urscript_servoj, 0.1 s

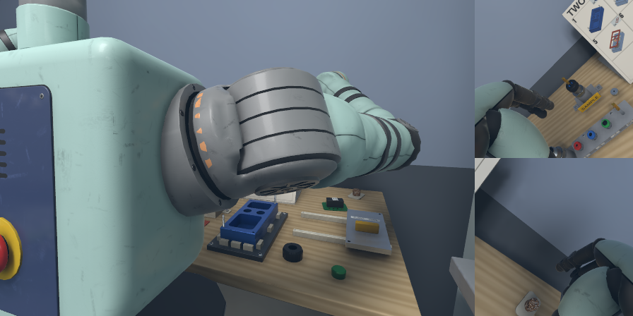R joints 73 48 -29 72 75 -107 74, 676 -308 182, 0 1 -100, 95 -31 0, 60, tips 13 -10 103, 13 88 104, 5 37 63. L joints 57 105 -13 115 129 -100 68, 430 360 329, 0 0 -100, -100 0 0, 81, tips 13 10 103, 18 -89 104, 3 -90 105. Torso joints 227. Base. Camera -166 -282 321, 92 32 -21, 32 -95 -3
servoj([1.2730, 0.8353, -0.4976, 1.2524, 1.3070, -1.8729, 1.2966]) # right
rq_move(65) # right
set_thumb([0.013, -0.010, 0.103]) # right
set_index([0.013, 0.088, 0.104]) # right
set_middle([0.005, 0.037, 0.063]) # right
servoj([0.9874, 1.8292, -0.2234, 2.0032, 2.2439, -1.7505, 1.1854]) # left
rq_move(0) # left
set_thumb([0.013, 0.010, 0.103]) # left
set_index([0.018, -0.089, 0.104]) # left
set_middle([0.003, -0.090, 0.105]) # left
set_torso([0.227])
set_base([0.000, 0.000, 0.0000])

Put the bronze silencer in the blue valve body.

servoj([1.2183, 0.9087, -0.4621, 1.3016, 1.3376, -1.8835, 1.2992]) # right
rq_move(64) # right
set_index([0.013, 0.089, 0.104]) # right
set_middle([0.005, 0.036, 0.063]) # right
servoj([0.9892, 1.8283, -0.2240, 2.0040, 2.2439, -1.7529, 1.1875]) # left
set_base([0.003, 0.011, 0.0293])
